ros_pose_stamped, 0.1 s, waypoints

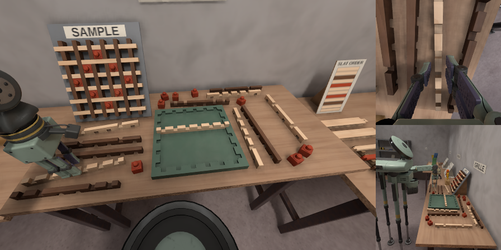R 463 292 47, -1 0 -100, -99 -14 0, 27. Base. Head -7 47. Camera 235 -10 416, 68 -8 -73, -12 -99 0
pose: {position: {x: 0.4628, y: 0.2916, z: 0.0471}, orientation: {x: 0.755, y: -0.656, z: -0.003, w: 0.001}}
gripper: {position: 0.0273}
base: {forward: 0.0000, left: 0.0000, turn_left: 0.000}
head: {pan: -0.123, tilt: 0.819}

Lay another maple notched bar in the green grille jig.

pose: {position: {x: 0.4639, y: 0.2926, z: 0.0480}, orientation: {x: 0.755, y: -0.656, z: -0.002, w: 0.000}}
base: {forward: 0.0004, left: -0.0001, turn_left: 0.000}
head: {pan: -0.125, tilt: 0.819}
